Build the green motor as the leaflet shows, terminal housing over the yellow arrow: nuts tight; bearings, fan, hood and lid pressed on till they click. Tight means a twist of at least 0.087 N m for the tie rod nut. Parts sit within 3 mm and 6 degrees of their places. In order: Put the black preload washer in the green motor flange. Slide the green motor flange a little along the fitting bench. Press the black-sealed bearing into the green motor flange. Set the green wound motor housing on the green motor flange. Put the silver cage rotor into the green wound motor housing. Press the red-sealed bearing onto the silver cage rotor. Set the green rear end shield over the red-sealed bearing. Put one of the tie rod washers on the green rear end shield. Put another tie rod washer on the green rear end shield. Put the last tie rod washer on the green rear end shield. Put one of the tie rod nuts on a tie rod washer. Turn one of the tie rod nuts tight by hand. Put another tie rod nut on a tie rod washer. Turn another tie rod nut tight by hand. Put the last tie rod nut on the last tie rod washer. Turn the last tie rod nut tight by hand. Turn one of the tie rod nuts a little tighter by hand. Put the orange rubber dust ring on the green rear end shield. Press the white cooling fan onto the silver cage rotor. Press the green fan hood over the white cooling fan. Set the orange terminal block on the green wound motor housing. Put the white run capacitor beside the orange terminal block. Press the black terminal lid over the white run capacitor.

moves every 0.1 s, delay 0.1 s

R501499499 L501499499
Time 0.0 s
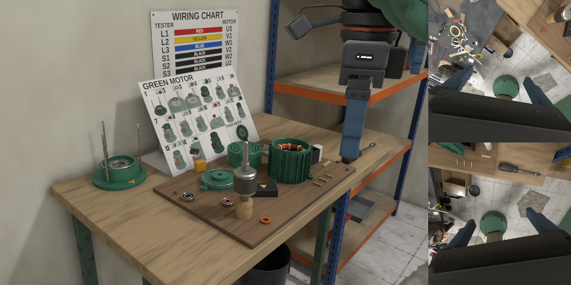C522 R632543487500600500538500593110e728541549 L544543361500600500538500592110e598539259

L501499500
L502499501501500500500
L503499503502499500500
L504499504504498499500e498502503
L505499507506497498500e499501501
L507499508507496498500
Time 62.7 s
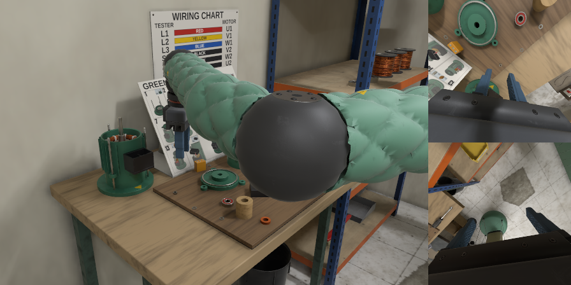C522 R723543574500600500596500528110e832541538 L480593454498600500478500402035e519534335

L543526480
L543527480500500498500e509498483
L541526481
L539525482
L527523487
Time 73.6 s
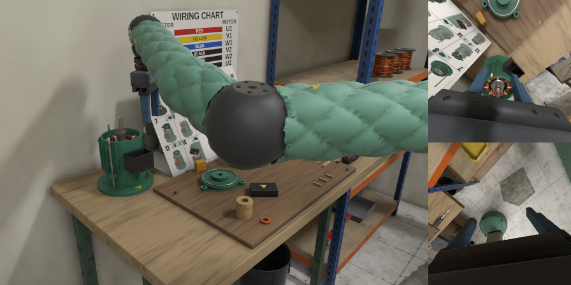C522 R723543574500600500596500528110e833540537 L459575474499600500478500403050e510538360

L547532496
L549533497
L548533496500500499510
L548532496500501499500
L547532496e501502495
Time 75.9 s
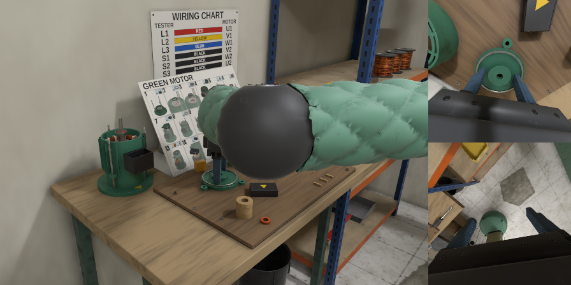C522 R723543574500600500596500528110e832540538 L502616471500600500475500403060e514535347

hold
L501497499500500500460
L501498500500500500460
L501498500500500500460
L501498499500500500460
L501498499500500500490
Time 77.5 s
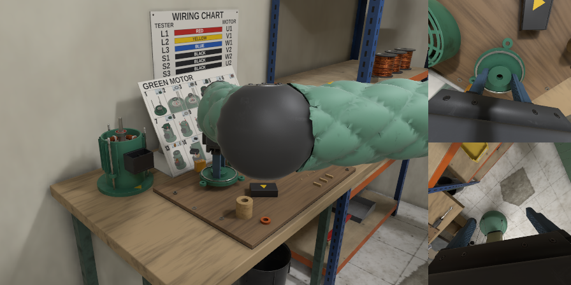C522 R723543574500600500596500528110e832540538 L501612471500600500475500403047e514535347

L475452501500494500500
L469456502500493500500
L464458503500492500500
L463458502500492501500
L464459502499492501500
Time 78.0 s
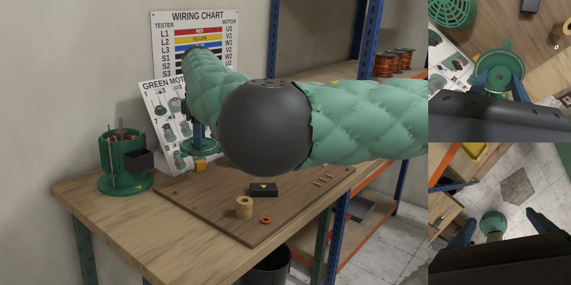C522 R723543574500600500596500528110e832540538 L486589472500600500487500401047e514534347

L463458502500492501500
L463459502500492500500
L462460502500492500500
L460463502500491501500
L456467502500490501500
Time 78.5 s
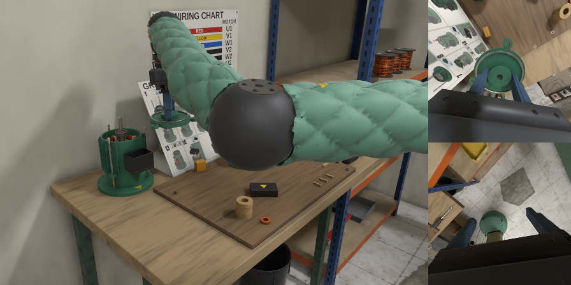C522 R723543574500600500596500528110e832540537 L466570473501600500501500400047e511536355

L454476503500490501500
L452484503500489501500
Re495501504 L451495503500489501500e494505538
L455503502500490501500e494504536
L467510502500493501500e496505528
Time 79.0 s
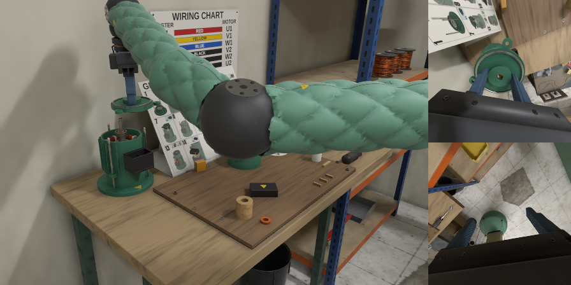C522 R723543574500600500596500528110e832540537 L442562475501600500520500402047e508539370

L482515500499496501500e497506518
L494509499
L499501499500499501500
hold
hold
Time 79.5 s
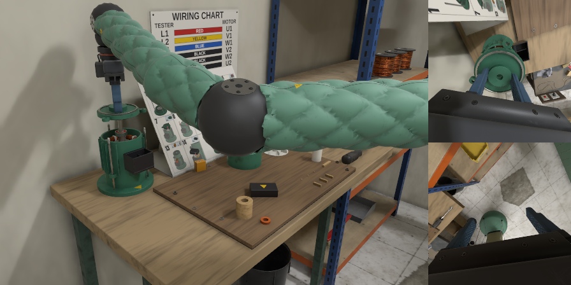C522 R723543574500600500596500528110e833541537 L434567475500600499526499403047e507540375

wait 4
L502497499
hold
L502497499
hold
hold
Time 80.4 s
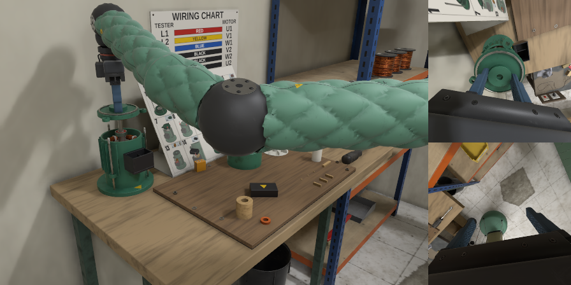C522 R723543574500600500596500528110e833541537 L434567475500600499526499403047e507540375

L502503499
L503510499
L502517499
L501520499
L501518499
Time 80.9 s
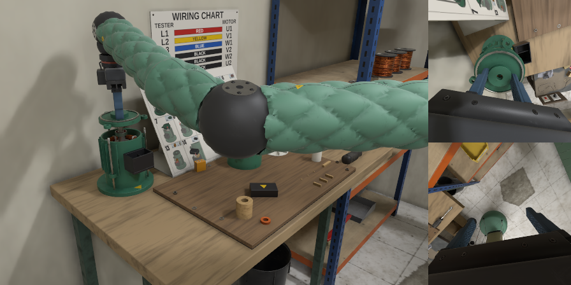C522 R723543574500600500596500528110e832541537 L435573475500600499526499403047e508540374

L502513499
L502508499
L502508499
L502508499
L502507499
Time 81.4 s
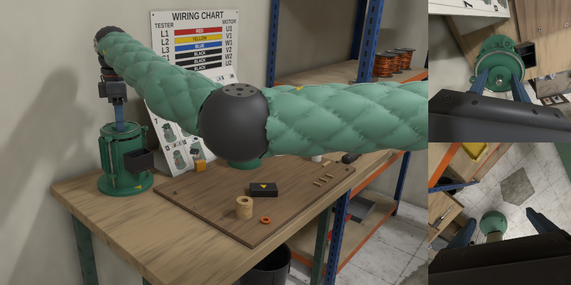C522 R723543574500600500596500528110e833541537 L435581475500600500526500403047e508541372

L502503499
hold
hold
L501497499500500500500
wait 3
L502498499500500500515
L502498499500500500510
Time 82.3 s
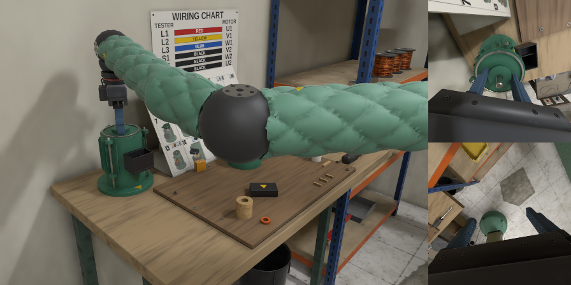C522 R723543574500600500596500528110e832541537 L435583475500600500526500403047e508541372

hold
hold
hold
hold
L501498500500500500505
hold
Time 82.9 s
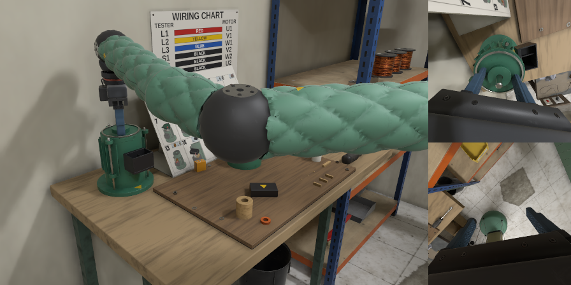C522 R723543574500600500596500528110e832541537 L435583475500600499526500403057e508541372

hold
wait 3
L502489499
L502479499
L504465500
L509459502499500500494
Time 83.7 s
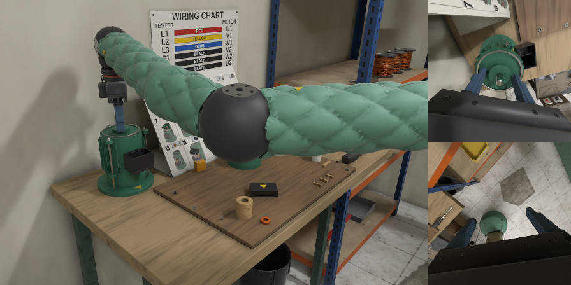C522 R723543574500600500596500528110e832541537 L435579475500600499526500403057e508541372

L525474508
L540494514
L547511515500499500500
L548518516500499500490
L547525516500499500500
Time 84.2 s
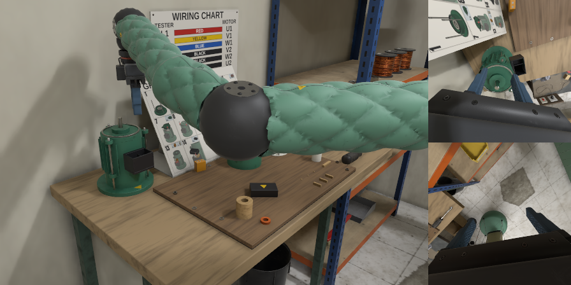C522 R723543574500600500596500528110e832541537 L448571480499600499526499403051e508540371

L544529515500499500500
L542532514501499499500
L541533514501499499490
L541534514
L541534514
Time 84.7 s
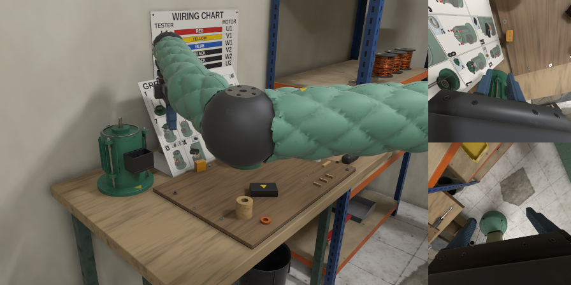C522 R723543574500600500596500528110e832541538 L470586488499600499528499404031e508541368

L541533514501499499500
L540532514501498499492
L538533513
L532532511
L521529506e498506512
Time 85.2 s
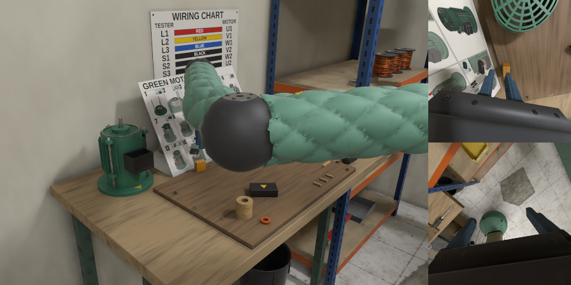C522 R723543574500600500596500528110e832541538 L490604496500600500530500405023e508544370

L511522502
L504511500
hold
L501498500
hold
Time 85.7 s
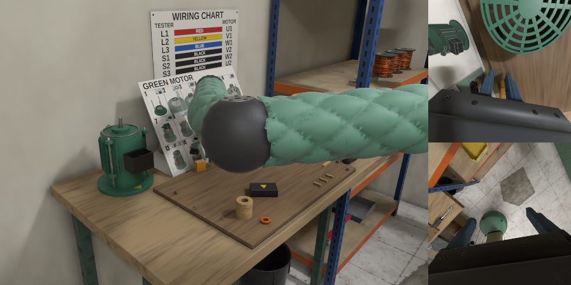C522 R723543574500600500596500528110e832541538 L496615497500600500530500405023e508545372

hold
hold
hold
L500498500
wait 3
L501504499
L501510500
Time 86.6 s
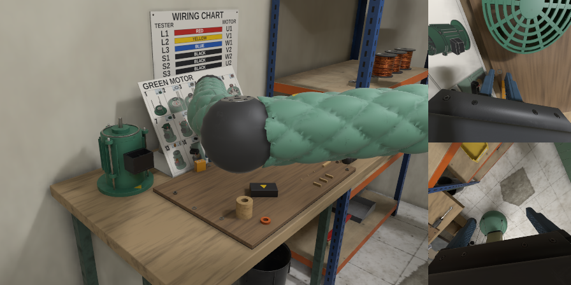C522 R723543574500600500596500528110e832541538 L495615498500600500530500405023e508546372

L501513500
L501511500
L501506499
hold
hold
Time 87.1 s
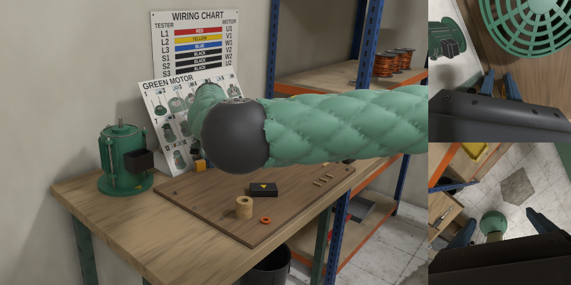C522 R723543574500600500596500528110e832541538 L495620498500600500530500405023e508547373

L501500499500499501497
L501500499500499500496
L501500499500500500509
L501500499500500500497
hold
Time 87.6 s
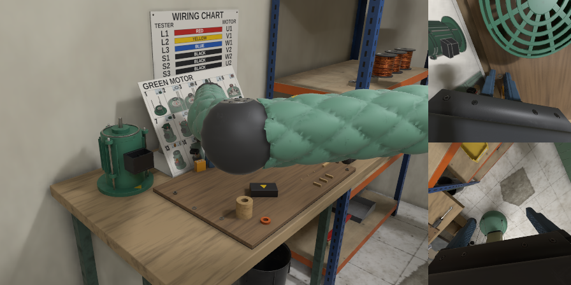C522 R723543574500600500596500528110e832541538 L495620498500600500530500405019e508547373

hold
L501500499500500500497
L501500499
L501500499500500500497
hold
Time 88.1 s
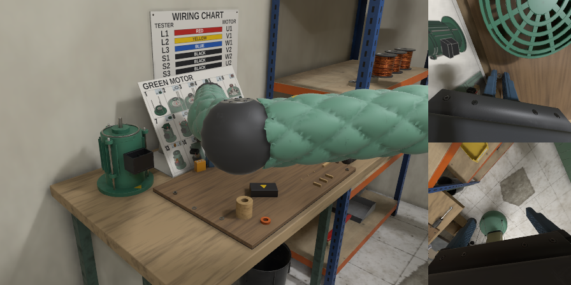C522 R723543574500600500596500528110e832541538 L495620498500600500531500405011e508547373

L501500499500500500497
hold
hold
hold
L501498499
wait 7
L501498500500500500510
hold
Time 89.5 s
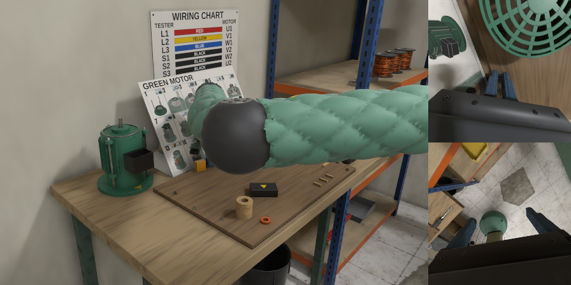C522 R723543574500600500596500528110e832541538 L495620498500600500531500405010e508546373

hold
hold
L501498499500500500497
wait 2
L502498499500500500497
hold
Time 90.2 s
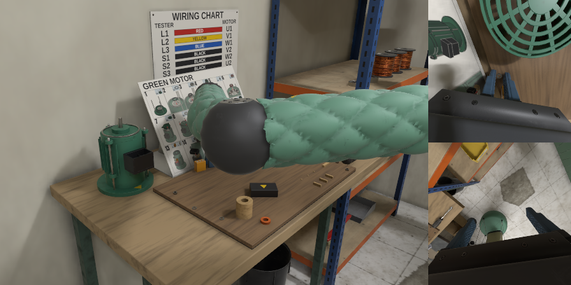C522 R723543574500600500596500528110e832541538 L495620498500600500531500405017e508547373

L501498499500500501497
hold
L501498500500500500497
hold
hold
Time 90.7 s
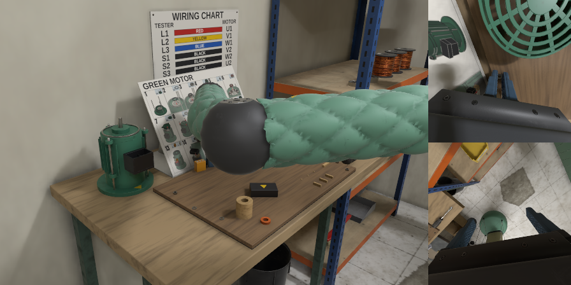C522 R723543574500600500596500528110e832541538 L495620498500600500531500405010e508547373

L501498499
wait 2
L501496499
L500490499
L499481498
L494468497
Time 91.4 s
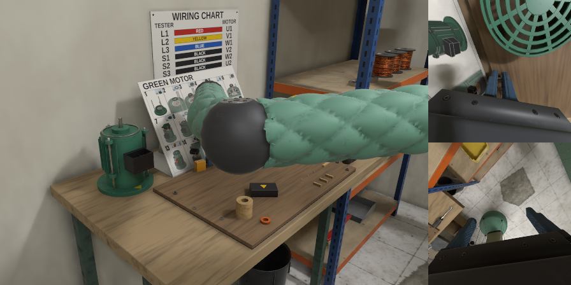C522 R723543574500600500596500528110e832541538 L495618498500600500531500405010e508546373

L488459494500501501500
L478457490
L469459486500501500500
L463463483
L461464483500501500500
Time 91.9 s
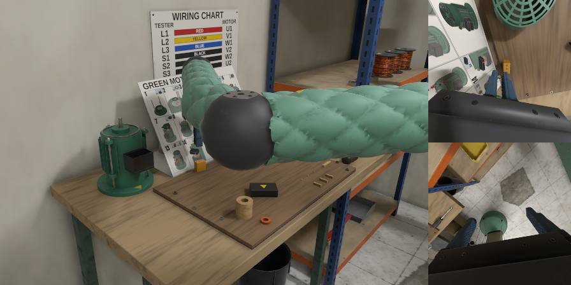C522 R723543574500600500596500528110e832541538 L484599493500600500529500404010e508543369

L462465483
L463466484500501501500
L462464482500501501500
L463466483500502500500
L462474483
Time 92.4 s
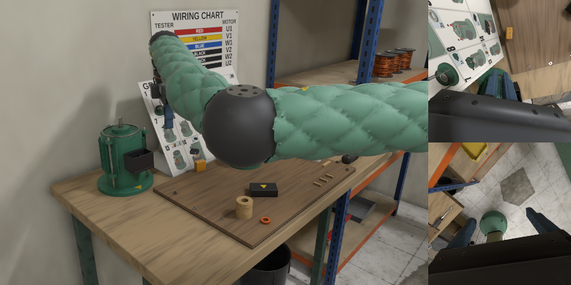C522 R723543574500600500596500528110e832541538 L464582485500600500528500404010e509540366

L463482484
L475499488
L487509493500501501500
L496510497
L500502499500500501500
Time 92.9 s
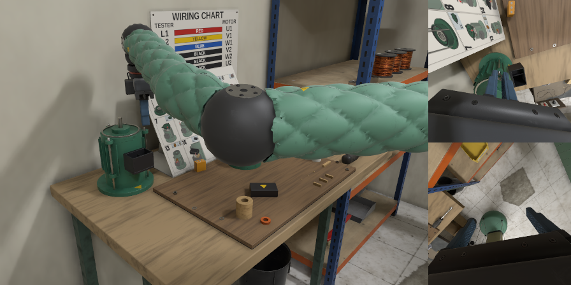C522 R723543574500600500596500528110e832541538 L451580479500600500526500403010e509540367

hold
hold
hold
L502500499
L502501499
L502501499
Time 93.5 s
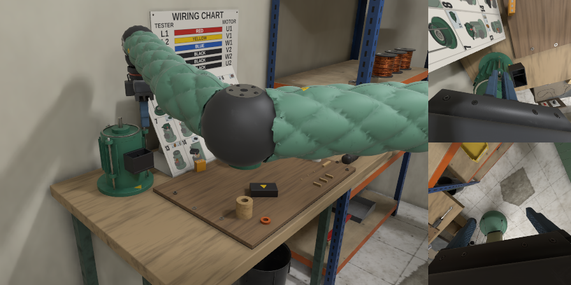C522 R723543574500600500596500528110e832541538 L451580479500600500526500403010e509540367

hold
hold
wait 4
L501500500
L500502500
L500503500
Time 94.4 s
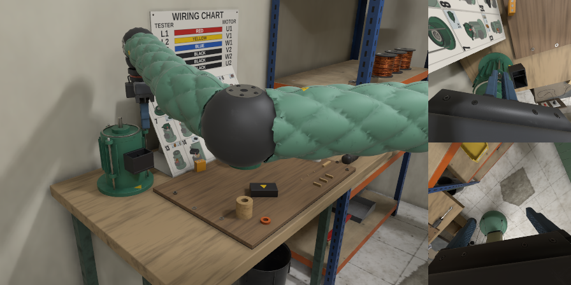C522 R723543574500600500596500528110e832541537 L451582480500600500526500403010e509540367

L501503499
hold
hold
hold
L501498499500500500509
hold
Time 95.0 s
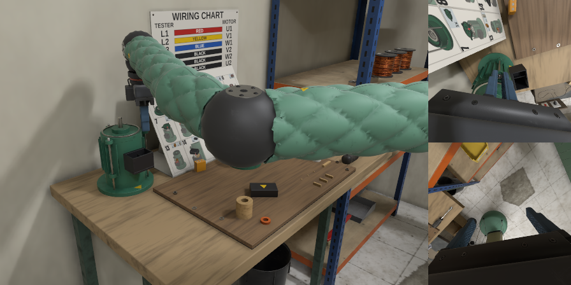C522 R723543574500600500596500528110e832541537 L450583479500600500526500403010e509541367

hold
hold
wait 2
L502488499500500500503
L504478497
L513474486
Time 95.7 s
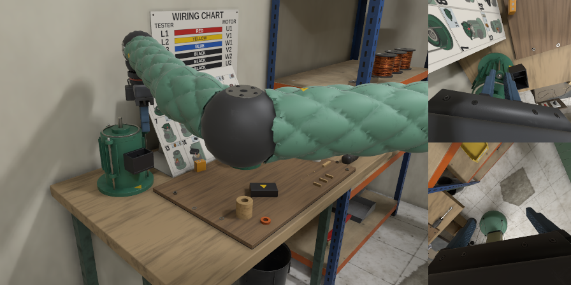C522 R723543574500600500596500528110e832541537 L450583479500600500526500403022e509541367

L524481473500499500500
L530498464
L531517463500499500500e510488461
L531529465500499500500e511490463
L530534466
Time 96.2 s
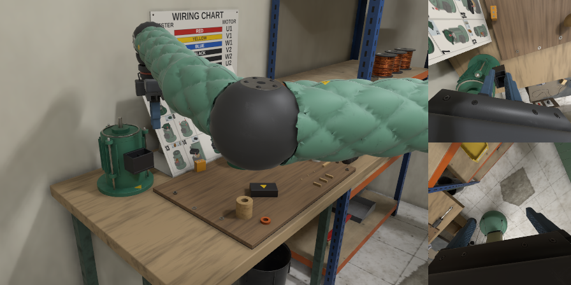C522 R724543574500600500596500528110e832541537 L461579467499600500527500404022e512534351

L530534467500499499500
L529534466500499499500
L529533466
L529533466501499499500
L529534467e513491476
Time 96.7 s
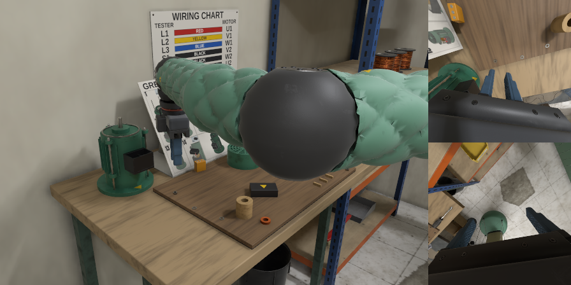C522 R723543574500600500596500528110e832541538 L475597450499600500529500404022e520527332

L527532470500498500500e511494481
L519527479
L510521488
L504512495
hold
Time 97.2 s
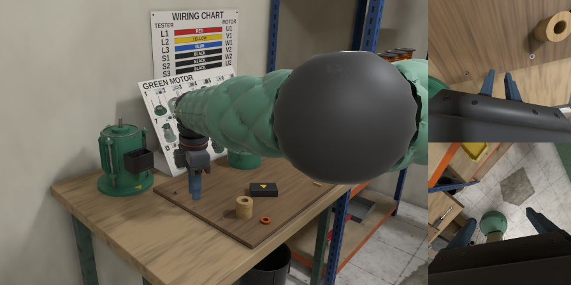C522 R723543574500600500596500528110e832541538 L486613438500600500530500405022e526523322

hold
hold
L502505499
L502511500
L501514500
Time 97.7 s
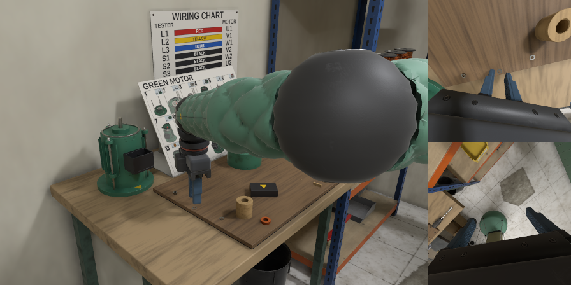C522 R723543574500600500596500528110e832541538 L487615437500600500531500405022e526523322

L500512500
L501507499
hold
hold
L502499499500500500497
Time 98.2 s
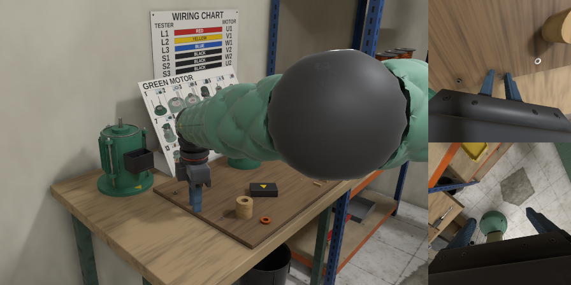C522 R723543574500600500596500528110e832541538 L486620437500600500531500405023e525523324

L501499499500500500496
L501499499500501500509
L501500500500500500497
hold
hold
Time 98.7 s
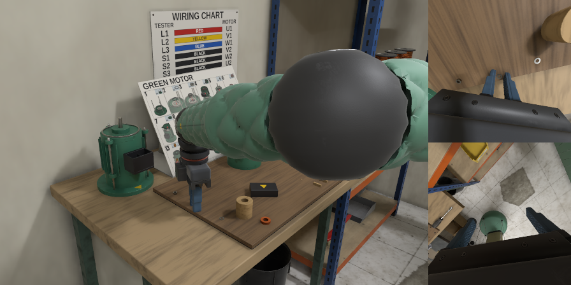C522 R723543574500600500596500528110e832541538 L487620437500600500530500405021e525523324

L501499499500500500497
hold
L501499499500500500497
hold
hold
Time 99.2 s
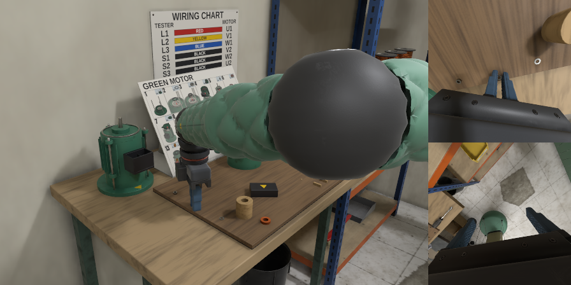C522 R723543574500600500596500528110e832541538 L487620437500600500531500405010e525523324

hold
L499489501500498500497
L495479504500495500505
L485467512500486500500
L477462519500478500500
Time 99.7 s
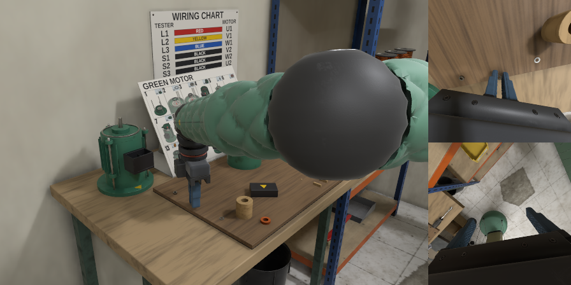C522 R723543574500600500596500528110e832541538 L485617438500600500533500406010e525523324

L471459523500473500500e486515523
L469458524500471501500
L470458524500471501500
L470458523500471501500
L469457524500471500500
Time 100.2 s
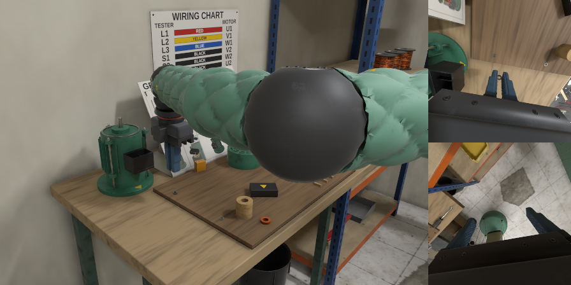C522 R723543574500600500596500528110e832541538 L471597449500600500572500430010e520528333

L469457525500470500500
L468458526500470500500
L468459526500470501500
L467460526499469501500
L467464526499468501500
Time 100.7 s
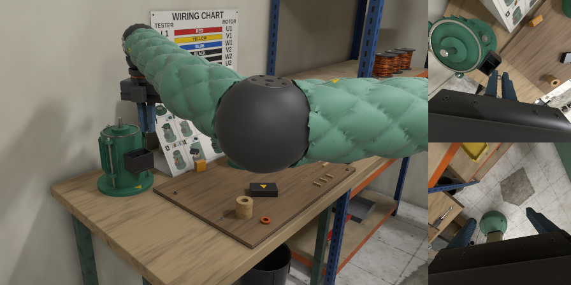C522 R723543574500600500596500528110e832541538 L454576463501600500597499477010e513534351

L465473528500466501500
L463483529500465501500
L463496529500465501500
L463508529500466501500e495511561
L466521527499468502500e498508556
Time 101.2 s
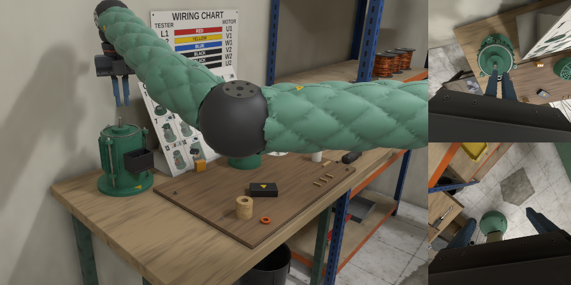C522 R723543574500600500596500528110e832540537 L435565477501600500593499536010e507541377

L471529523499472502500e500510551
L481529515500481502500e500509536
L490525507500490501500e502509522
L497513501
hold
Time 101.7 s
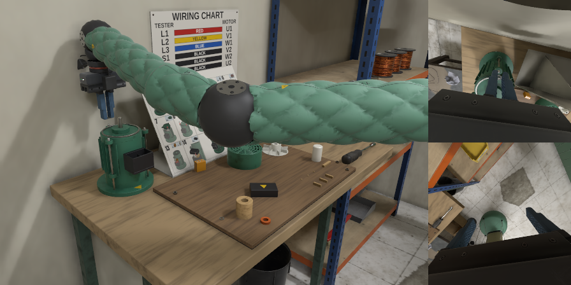C522 R723543574500600500596500528110e832540537 L422579488501600500571500570010e507545395

hold
hold
hold
hold
L501500499
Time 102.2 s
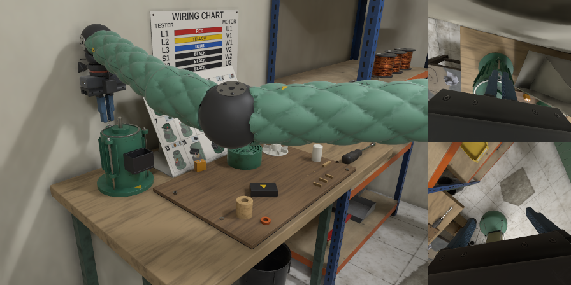C522 R723543574500600500596500528110e833540537 L422580488500600500571500571010e507545395

L501501498
L501501498
hold
hold
hold
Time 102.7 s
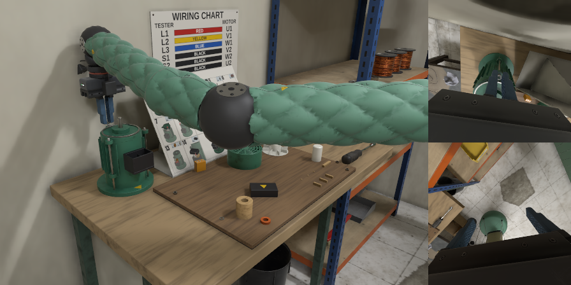C522 R723543574500600500596500528110e833540537 L422581487500600500571500571010e507545395

hold
hold
hold
hold
hold
L502498499
hold
hold
L502497499
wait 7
L501500499501500501500
L501503499
L501504498
L502503499
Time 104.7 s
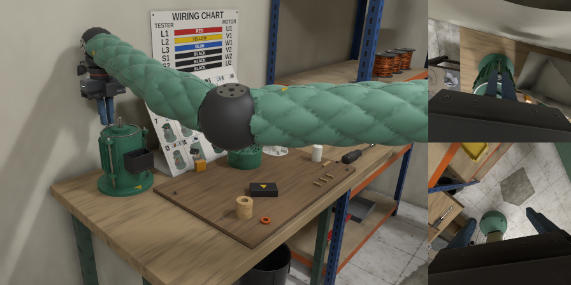C522 R723543574500600500596500528110e833540537 L422582487500600500571500571010e507546394

L502501499
hold
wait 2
L501498499500500500515
L501498499500500500509
hold
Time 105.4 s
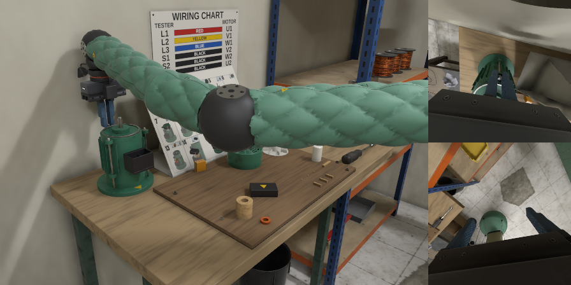C522 R723543574500600500596500528110e833540537 L422584487500600500571500571012e507546393

hold
hold
hold
L503487499500499500504
L505475497500498500500
L512463491500493500500
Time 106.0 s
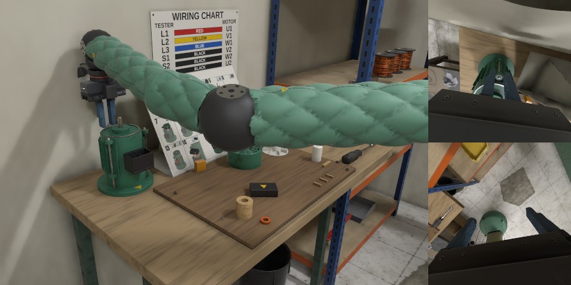C522 R723543574500600500596500528110e833540537 L422582487500600500570500571019e507546394

L521458484500487500500
L531461475500479500500
L538474469500474500500
L543491466500470500500
L545505465500469499500
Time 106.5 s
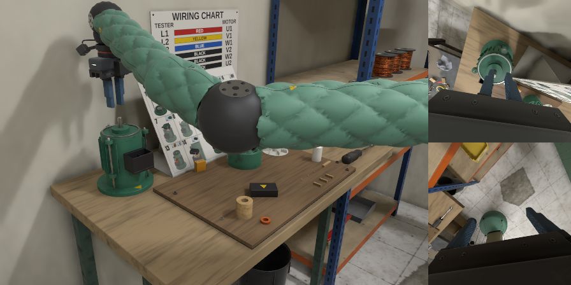C522 R723543574500600500596500528110e833540537 L433566478499600500549500587023e507541379

L543518467500471499500
L542525468500471499500
L541528469501472499500e512487455
L540528469501472499500e513488460
L541528468500472499500e514487463
